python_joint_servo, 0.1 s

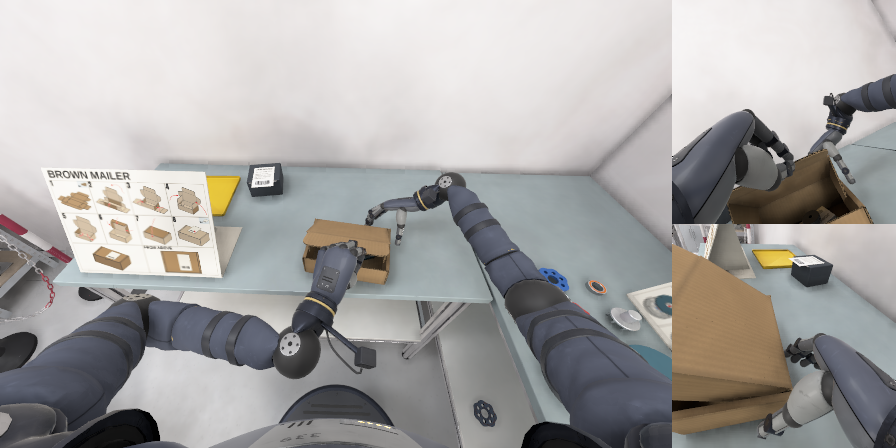R joints 45 25 -33 65 83 -80 -27, 574 -128 916, -40 30 -87, 61 79 0, 91, tips 15 -6 125, 21 100 125, 4 100 125, -13 101 121, -28 100 104. L joints 41 29 -93 134 -51 -77 91, 407 -45 1047, 71 -44 -56, -58 10 -81, 0, tips 15 -40 123, 17 -52 125, 6 -44 68, -10 -41 61, -22 -40 55. Torso joints 759. Base. Head 1 49. Camera 128 2 1467, 65 2 -76, 2 -100 0
right.servo_j([0.787, 0.431, -0.584, 1.140, 1.450, -1.405, -0.465])
right.gripper.move(0.091)
right.move_thumb(0.015, -0.006, 0.125)
right.move_index(0.021, 0.100, 0.125)
right.move_middle(0.004, 0.100, 0.125)
right.move_ring(-0.013, 0.101, 0.121)
right.move_little(-0.028, 0.100, 0.104)
left.servo_j([0.709, 0.510, -1.626, 2.336, -0.883, -1.345, 1.593])
left.gripper.move(0.000)
left.move_thumb(0.015, -0.040, 0.123)
left.move_index(0.017, -0.052, 0.125)
left.move_middle(0.006, -0.044, 0.068)
left.move_ring(-0.010, -0.041, 0.061)
left.move_little(-0.022, -0.040, 0.055)
torso.move(0.759)
base.move(0.000, 0.000, 0.000)
head.move(0.025, 0.857)

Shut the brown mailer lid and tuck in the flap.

right.move_thumb(0.015, -0.007, 0.124)
right.move_index(0.021, 0.099, 0.125)
right.move_little(-0.028, 0.101, 0.105)
left.servo_j([0.712, 0.516, -1.624, 2.331, -0.880, -1.333, 1.602])
left.move_thumb(0.015, -0.044, 0.122)
left.move_index(0.018, -0.049, 0.125)
left.move_ring(-0.010, -0.042, 0.061)
left.move_little(-0.021, -0.040, 0.055)
